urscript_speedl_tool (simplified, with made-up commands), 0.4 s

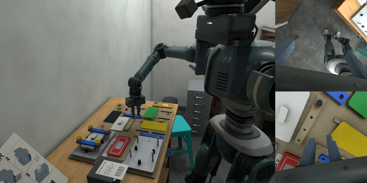R -27 564 979, 0 100 0, 89 0 46, 24. L 155 124 360, 0 100 0, -18 0 98, 110. Base. Camera 649, -1 39 92, 100 3 0

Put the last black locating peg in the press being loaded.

right: speedl(in_tool([0.148, 0.024, 0.000, 0.00, 0.00, 0.00]), a=5)
right: rq_move(199)
left: speedl(in_tool([0.000, 0.000, 0.000, 0.00, 0.00, 0.00]), a=5)
left: rq_move(0)
set_base([0.000, 0.000, 0.000])
